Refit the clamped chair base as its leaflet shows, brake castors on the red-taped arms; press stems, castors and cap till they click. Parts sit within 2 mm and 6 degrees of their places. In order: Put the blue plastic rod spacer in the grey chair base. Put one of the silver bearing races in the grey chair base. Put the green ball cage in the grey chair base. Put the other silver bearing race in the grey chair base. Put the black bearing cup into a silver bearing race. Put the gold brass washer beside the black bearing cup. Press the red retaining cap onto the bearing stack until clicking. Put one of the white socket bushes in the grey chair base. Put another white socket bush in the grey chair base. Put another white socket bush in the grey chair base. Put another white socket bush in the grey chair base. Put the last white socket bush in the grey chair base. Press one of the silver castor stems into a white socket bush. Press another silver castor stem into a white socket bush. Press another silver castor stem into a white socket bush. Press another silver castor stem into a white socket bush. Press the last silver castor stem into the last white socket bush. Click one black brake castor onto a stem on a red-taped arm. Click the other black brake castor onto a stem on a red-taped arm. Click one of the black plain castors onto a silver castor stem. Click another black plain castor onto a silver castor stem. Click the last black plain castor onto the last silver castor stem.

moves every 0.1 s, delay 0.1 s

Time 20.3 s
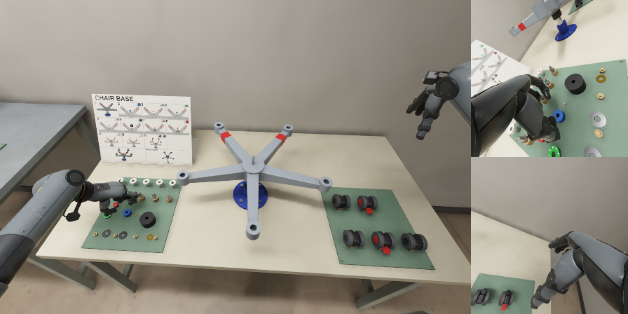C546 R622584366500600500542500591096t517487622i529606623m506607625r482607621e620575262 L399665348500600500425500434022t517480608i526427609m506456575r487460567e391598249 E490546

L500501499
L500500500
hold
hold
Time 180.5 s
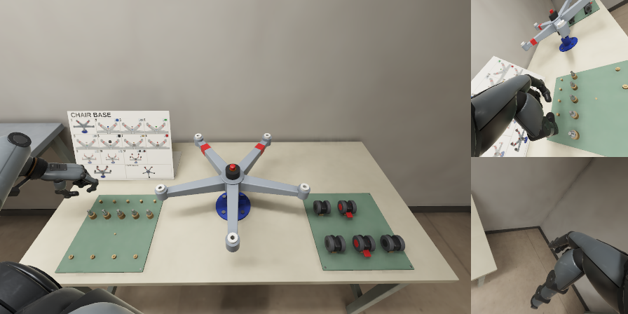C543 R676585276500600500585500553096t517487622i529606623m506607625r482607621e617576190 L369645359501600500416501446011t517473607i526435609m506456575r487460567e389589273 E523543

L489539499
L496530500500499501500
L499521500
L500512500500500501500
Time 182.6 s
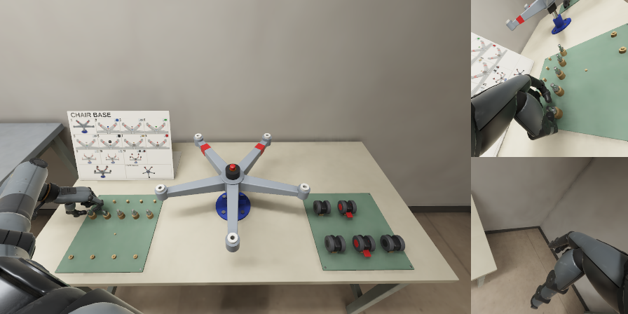C543 R676585276500600500585500553096t517487622i529606623m506607625r482607621e617576190 L364669359500600500416500445005t518469607i525439609m506456575r487460567e396591286 E523543

Li500505500
Lt500499500i500505500
Lt500498500i500505500
Lt500497500i500505500
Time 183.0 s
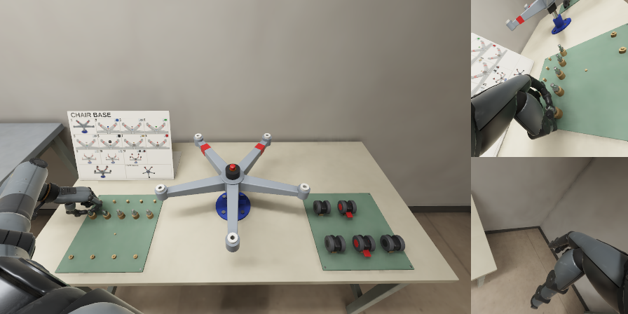C543 R676585276500600500585500553096t517487622i529606623m506607625r482607621e617576190 L364669359500600500416500445001t518467608i525444609m506456575r487460567e396591286 E523543

Lt500501500i500501500
Lt500498499i500502499m500500499r500500499
Lt501496497i500503497m500500497r500500497
Lt501494497i500505497
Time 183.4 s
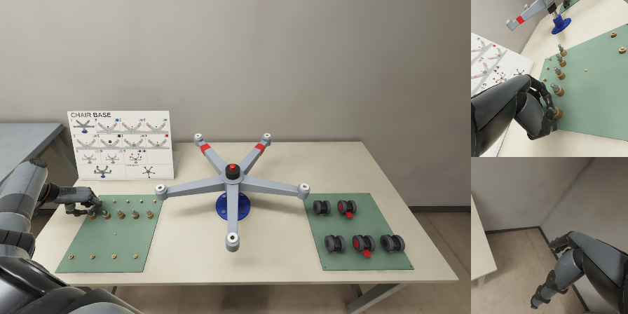C543 R676585276500600500585500553096t517487622i529606623m506607625r482607621e617576190 L364669359500600500416500445000t517467607i525445609m506456574r487460566e396591286 E523543

Lm500500497r500500497
Lt501494498i500506497m500500497r500500497
L500498500m500500497r500500497
L500492500m500500497r500500497
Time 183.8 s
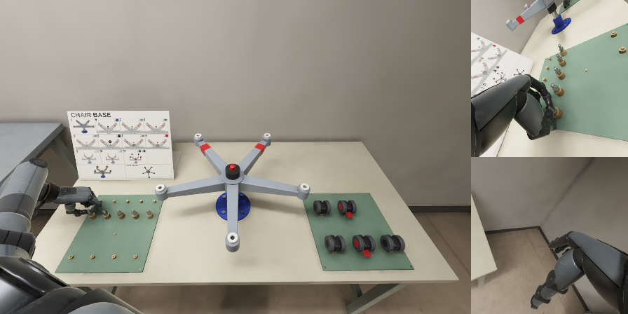C543 R676585276500600500585500553096t517487622i529606623m506607625r482607621e617576190 L364669359500600500416500445000t517466607i525445609m506456570r487460562e396592286 E523543

L499486500m500500497r500500497
L499482500
L501478499m500500497r500499497
L503470499500501499500
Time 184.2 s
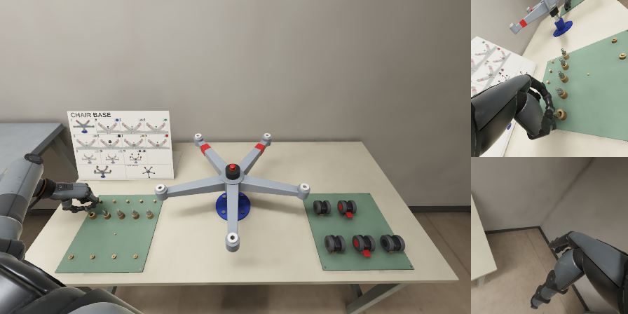C543 R676585276500600500585500553096t517487622i529606623m506607625r482607621e617576190 L364661359500600500416500445000t517466607i525445609m506456567r487460559e393591280 E523543

L506462499500502499500m500500497
L513454500500502500500r500499499e487490478
L521451500500502500500e487490477
L530454499500502499500m500499498r500499499
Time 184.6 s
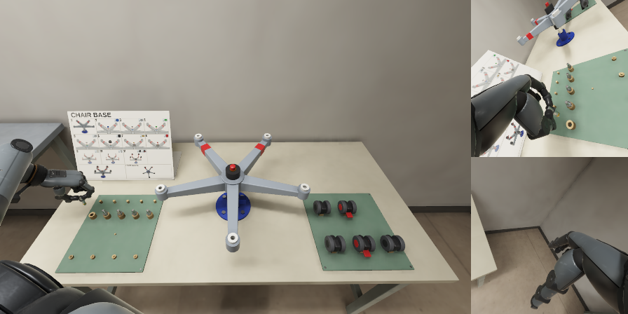C543 R676585276500600500585500553096t517487622i529606623m506607625r482607621e617576190 L370643359499600500415500448000t517466607i525445609m506456564r487458557e387588271 E523543

L536459499500502499500
L541464500
L545469500500502499500
L549473499500503499500
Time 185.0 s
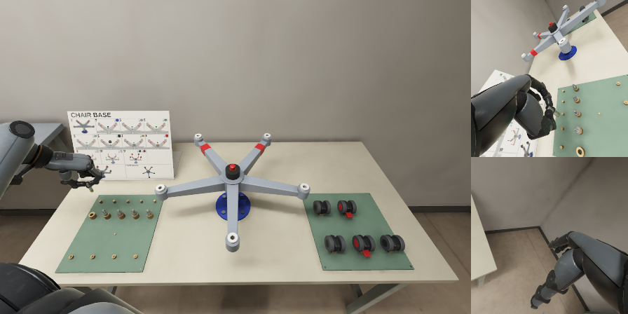C543 R676585276500600500585500553096t517487622i529606623m506607625r482607621e617576190 L387626358499600501413500450000t517466607i525445609m506455563r486458557e385587264 E523543

L551478499500504499500
L553482499500504499500e500499500
L554484500500504499500
L553487500500504499500
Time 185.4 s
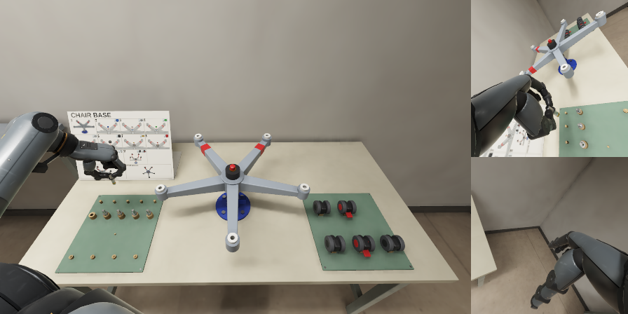C543 R676585276500600500585500553096t517487622i529606623m506607625r482607621e617576190 L410618358499600500411500455000t517466607i525445609m506455563r486458557e385587263 E523543

L554490499500503499500
L555491499500503499500
L556492499500503499500
L555494499500503499500
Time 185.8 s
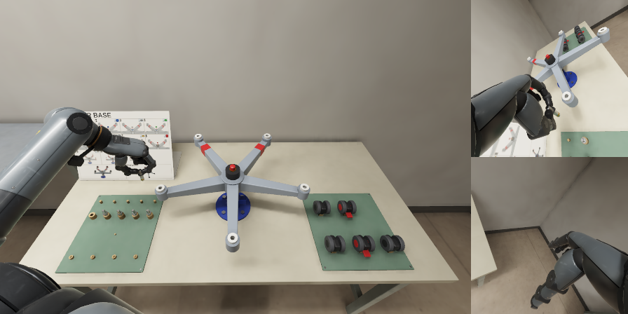C543 R676585276500600500585500553096t517487622i529606623m506607625r482607621e617576190 L434614357500600500409500459000t517466607i525445609m506455563r486458557e387588268 E523543

L555495499
L556495499500502500500
L556495499500503500500
L556495499501503499500
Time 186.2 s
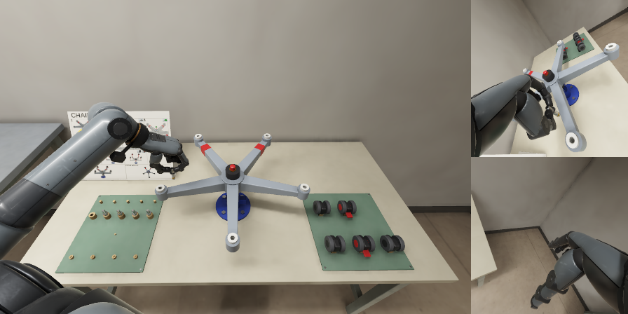C543 R676585276500600500585500553096t517487622i529606623m506607625r482607621e617576190 L459612357499600499407499463000t517466607i525445609m506455563r486458557e389587279 E523543

L556495499501502499500
L555495499500502499500
L555495499500503499500
L556496499501503499500
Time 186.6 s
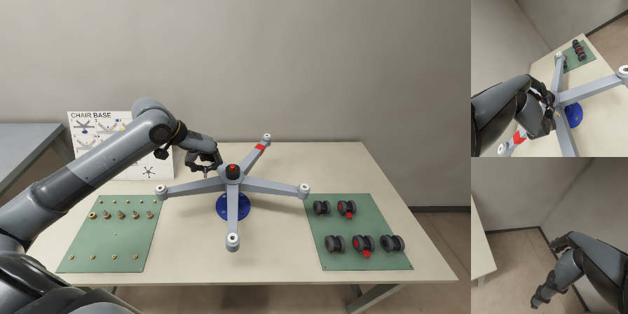C543 R676585276500600500585500553096t517487622i529606623m506607625r482607621e617576190 L483610356499600499406499466000t517466607i525445609m506455563r486458557e397587293 E523543

L556496499501503499500
L556496500501503499500
L556497500500503499500
L556498499500504500500
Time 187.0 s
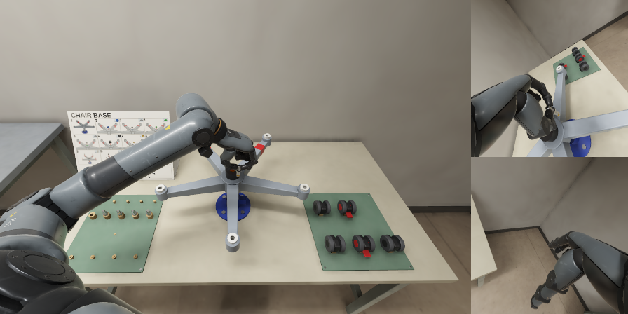C543 R676585276500600500585500553096t517487622i529606623m506607625r482607621e617576190 L507609356500600500404500471000t517466607i525445609m506455563r486458557e412589307 E523543

L556499499501505500500
L557500499501504499500
L556501499
L555503499
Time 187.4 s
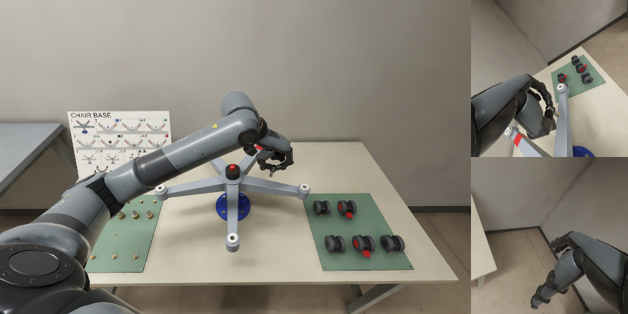C543 R676585276500600500585500553096t517487622i529606623m506607625r482607621e617576190 L532609355500600500403500476000t517466607i525445609m506455563r486458557e431590317 E523543

L552506499500501500500
L543510499
L532513500501501499500
L518514500
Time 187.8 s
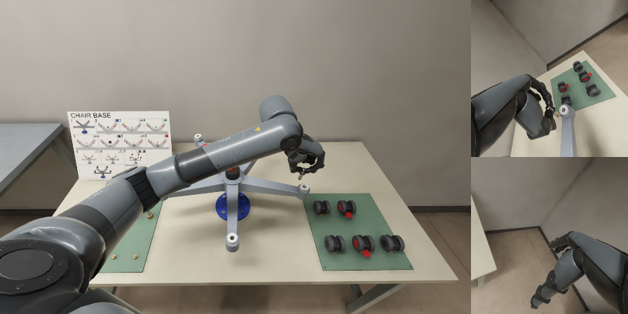C543 R676586276500600500585500553096t517487622i529606623m506607625r482607621e617576190 L550613355499600500403499477000t517466607i525445609m506455563r486458557e447590320 E523543

L505512500
L500508500
hold
Lt502495499i500507496
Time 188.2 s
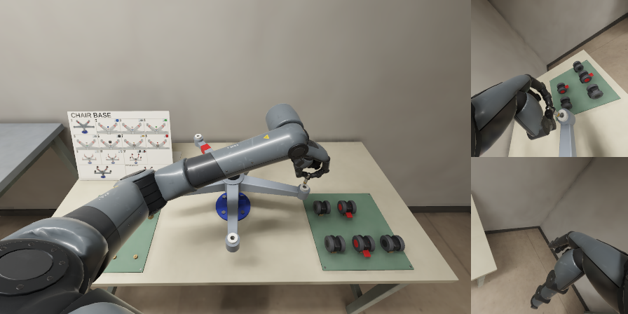C543 R676585276500600500585500553096t517487622i529606623m506607625r482607621e617576190 L552616355500600500403500477000t517466607i525445609m506455563r486458557e448591320 E523543

hold
hold
hold
L499504499501500495500
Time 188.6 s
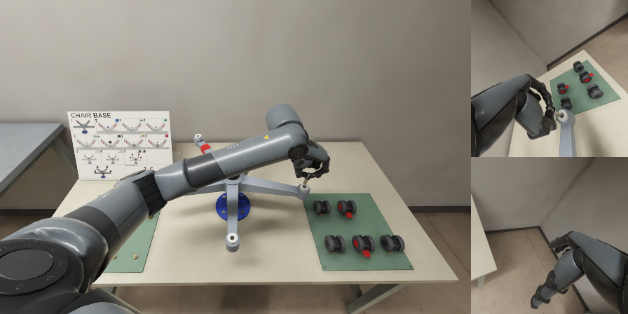C543 R676585276500600500585500553096t517487622i529606623m506607625r482607621e617576190 L552616355500600500403500477000t517466607i525446609m506455563r486458557e448591320 E523543

L499508498501500491500
L498509498501500493500
L499509499
L500511500
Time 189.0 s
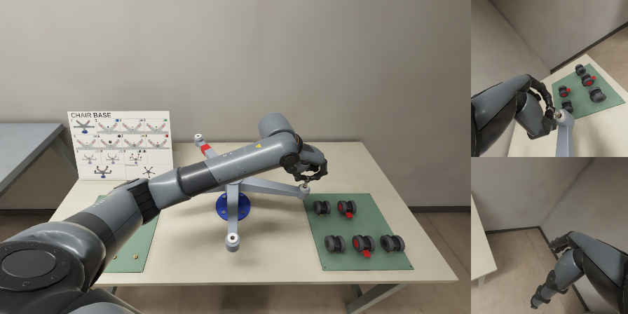C543 R676585276500600500585500553096t517487622i529606623m506607625r482607621e617576190 L552620355509600502403509477000t517466607i525446609m506455563r486458557e444595316 E523543

L501512500
L501513500
L500512500
L499507500
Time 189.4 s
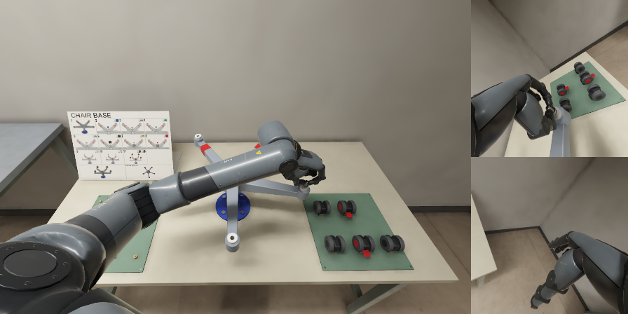C543 R676586276500600500585500553096t517487622i529606623m506607625r482607621e617576190 L552625355509600502403509477000t517466608i525446609m506455563r486458557e444597315 E523543

hold
hold
L500505500t502494497
L500510500t502493497i500508495
